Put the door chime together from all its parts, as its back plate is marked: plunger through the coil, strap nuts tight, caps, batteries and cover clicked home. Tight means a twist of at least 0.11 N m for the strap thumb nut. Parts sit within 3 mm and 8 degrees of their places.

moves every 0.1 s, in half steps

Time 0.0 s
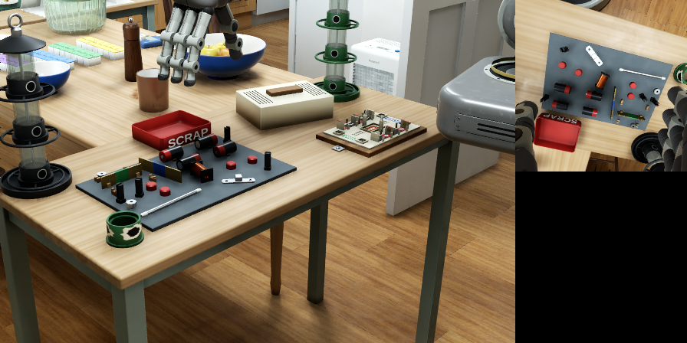C524 R474595586500600500443500418152t500408676i530590678m500590678r470590678e561483569

hold
B503500506
B510500521
B519501538
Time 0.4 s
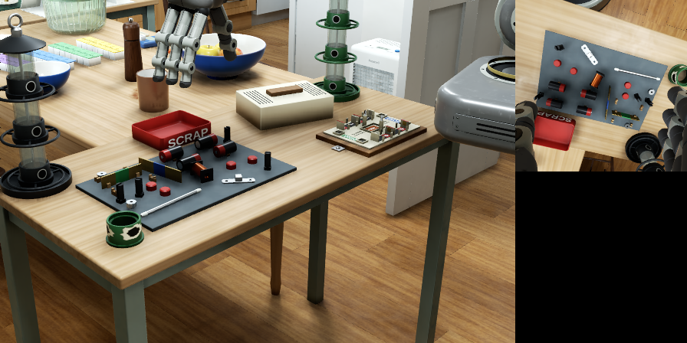C524 R470594581500600500447500415152t500408676i530590678m500590678r470590678e559483568

R496502498 B525501550
R498502497 B527501553
B524501547
B517501534
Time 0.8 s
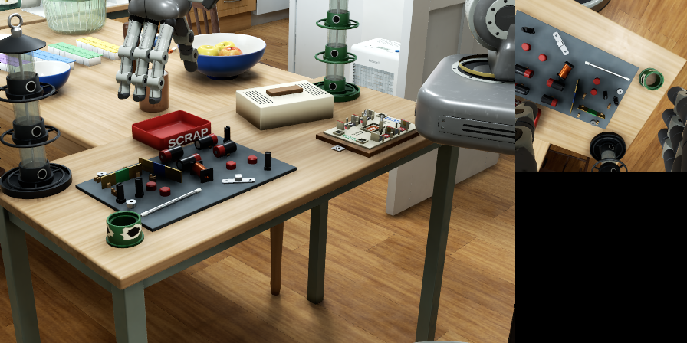C524 R456595562500600500460500408152t500408676i530590678m500590678r470590678e546483563

B507500516
R502498504
hold
hold
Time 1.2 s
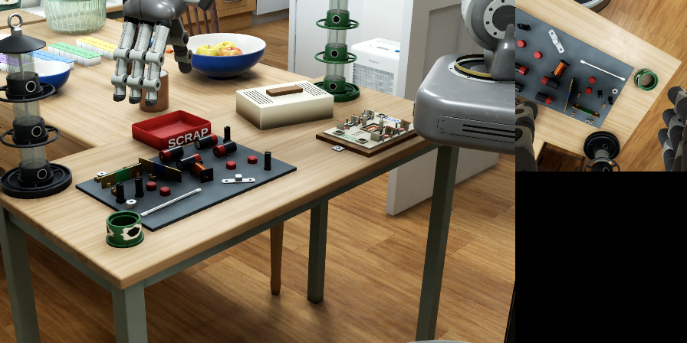C524 R455594560500600500462500408152t500408676i530590678m500590678r470590678e544483562

R500500500
hold
hold
hold
hold
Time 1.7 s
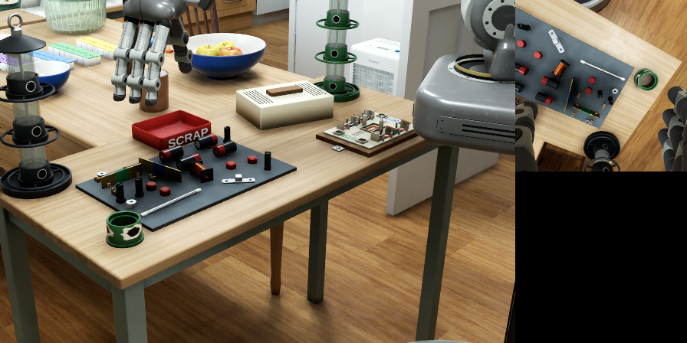C524 R455594561500600500462500408152t500408676i530590678m500590678r470590678e544483562

R500498500
Re506510499
R500498500e510518498
Re510524498
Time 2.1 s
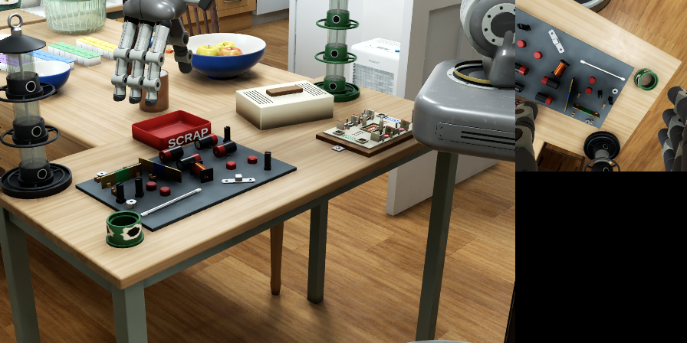C524 R455594561500600500462500408152t500408676i530590678m500590678r470590678e545485562

Re513526499
Re513528499
R500500500e510526498
Re508524498
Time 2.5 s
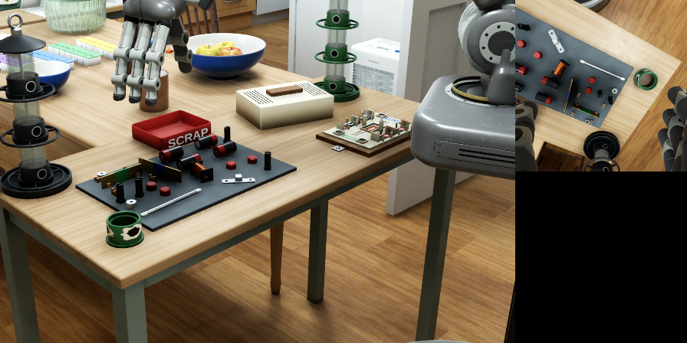C524 R455594560500600500462500408152t500408676i530590678m500590678r470590678e548491561

Re506520499
R501502502
hold
R500500500
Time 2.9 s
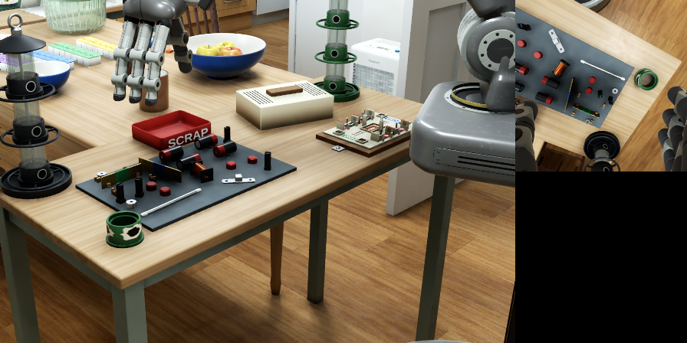C524 R455594561500600500462500408152t500408676i530590678m500590678r470590678e549493561

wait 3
Ri500503499r500503499
Ri500513494r500513494
Ri500520490r500520490
Ri500527483r500527483
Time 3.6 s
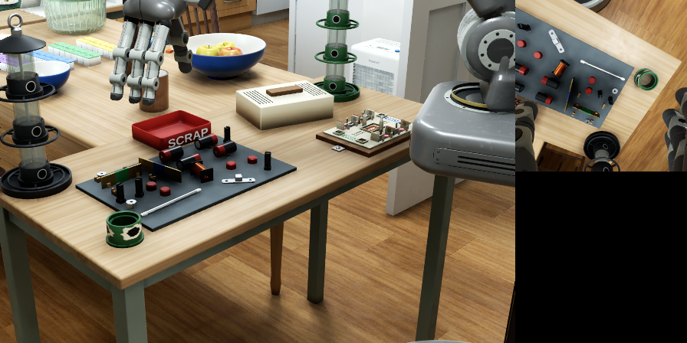C524 R455594561500600500462500408152t500408676i530602673m500590678r470602673e548493561

Ri500521485r500521485
Ri500514489r500514489
Ri500507494r500507494
hold
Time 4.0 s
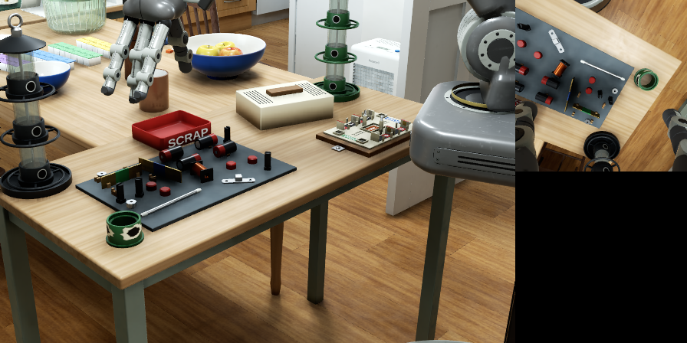C524 R455594561500600500462500408152t500407676i530623658m500590678r470623658e548493561

Rt500501500m500499500
R505500506500506500500t500509500m500491500
R511502519498516501500t500512500m500488500
R520504535498530501500t500511499m500489499
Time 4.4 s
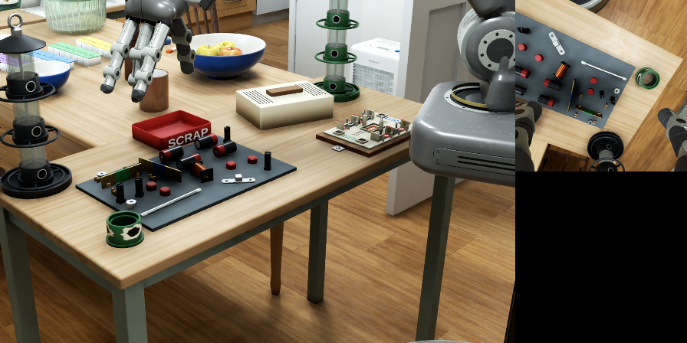C524 R456595562500600499456499410143t500415677i530625657m500581679r470625657e550493562

R526508547498546501500t500509499m500490499
R530514550497560503500t500507500m500489500
R531520552495568504500t500507500m500488500
R530528550495572504500t500507500m500488500
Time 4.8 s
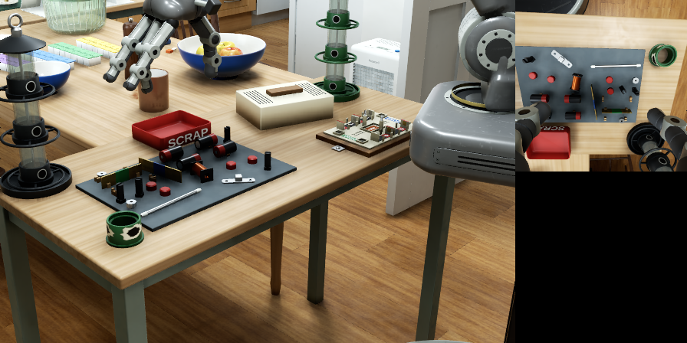C524 R462597572498600498427497432122t500424676i530625657m500570678r470625657e555490563

R526532545497574503500t500507500m500488500
R521538536500574504500t500508500m500488500
R519544531500574504500t500508499m500488500
R517548527501574506500t500509499m500488500
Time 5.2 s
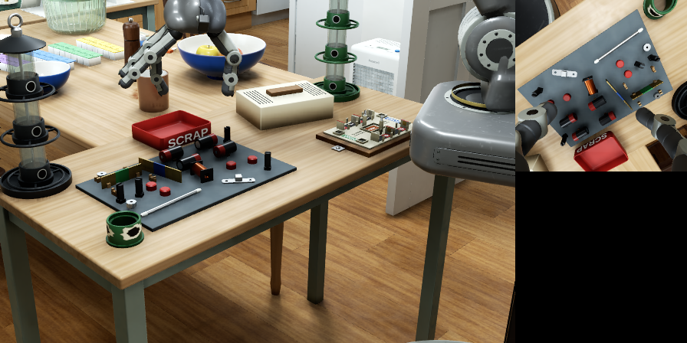C524 R467606582493600499401493491096t500433676i530625657m500553678r470625657e556489563

R515550522501574506500t500509500m500488500
R512554516501574506500t500509500m500488500
R509558515503574505500t500510500m500495500
R508560512504572505500t500510500m500495500
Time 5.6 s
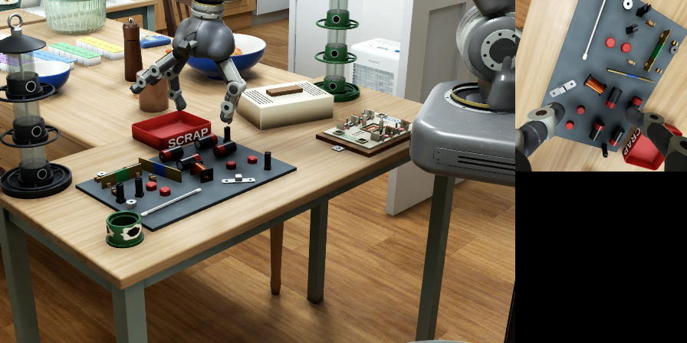C524 R470619587490599505412488547073t500443676i530625657m500540678r470625657e553491560

R505560506503568503500t500511500
R503558503503558503500t500512500
R502552504503548503500t500502500
R501542502503534503500t500508499i500497503m500485497r500497503
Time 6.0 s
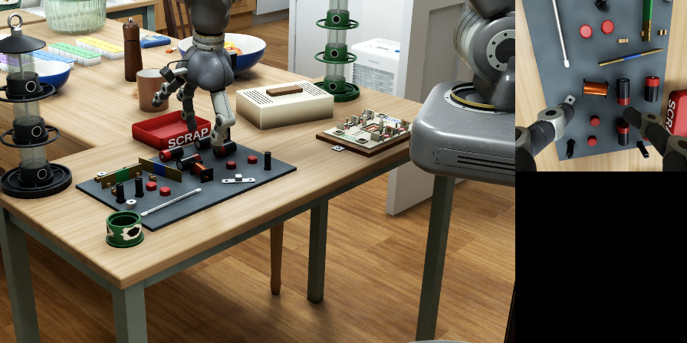C524 R471630588492599511439486578060t500454676i530625657m500538678r470625657e544495555

R500530500501518502500t500504500i500501500m500499500r500501500
R502518499501508502500t500505500m500503500
Rt500503500i500501499r500501499
hold
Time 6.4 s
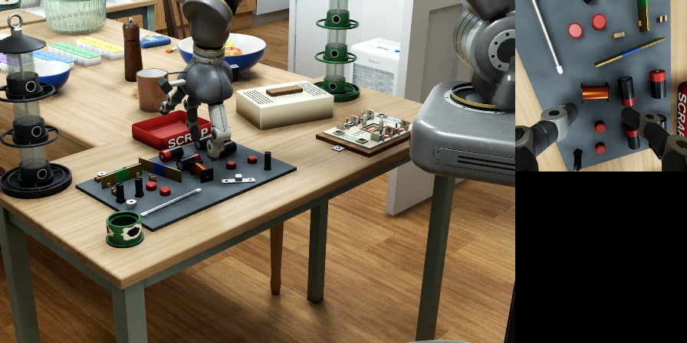C524 R471636588492599514451484586054t500459676i530624658m500536678r470624658e542497554

R500500500
Ri500502498r500502498
R500510500
R497524499499496498500
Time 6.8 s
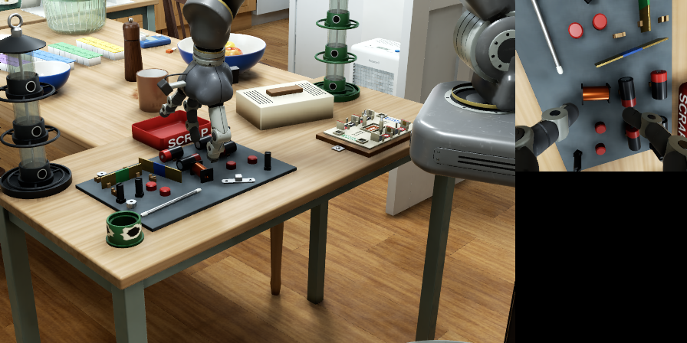C524 R471638588492599513450484585054t500460676i530623659m500537678r470623659e541498554

R497536499
R498540501
R500538500
R500532500
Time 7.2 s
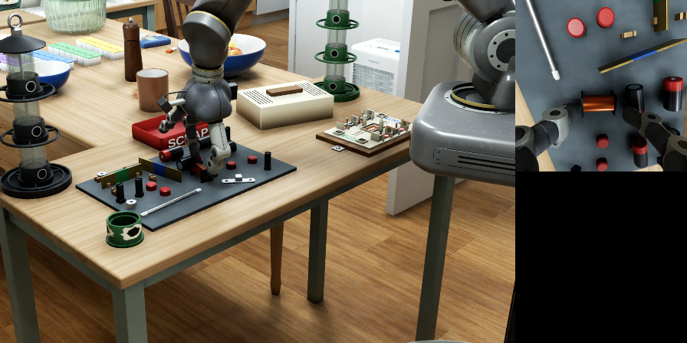C524 R471645588493599513449485585054t500460676i530623659m500537678r470623659e536502555

R500520500
R502508499
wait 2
Ri500502498r500502498
Rt500505500m500496500
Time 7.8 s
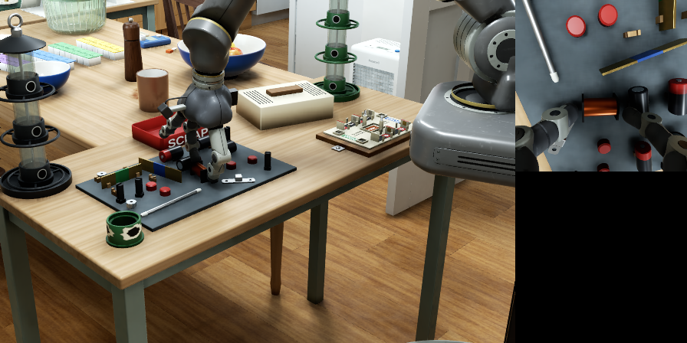C524 R471648588492599513449485585054t500460676i530623659m500537678r470623659e534503555

hold
Rm500496500
Rt500505500m500496500
Rt500505500m500496500
Rt500499500m500496500
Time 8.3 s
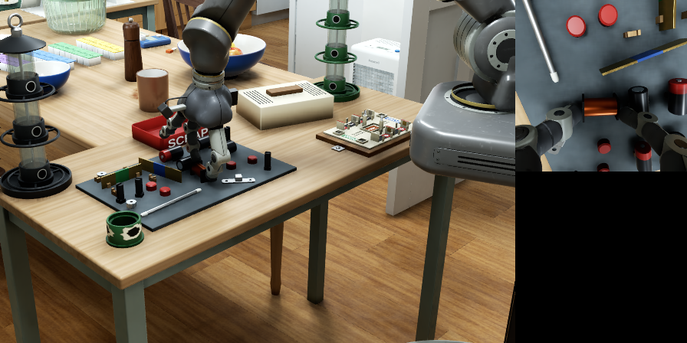C524 R471648588492599513449485585044t500465676i530622659m500532678r470622659e534503555

Rt500504499i500502498m500493499r500502498
Rt500511497i500499501m500483495r500499501
Rt500519494i500495504m500473490r500495504
Rt500520494i500492506m500473490r500492506
R503484501t500520494i500491507m500473491r500491507
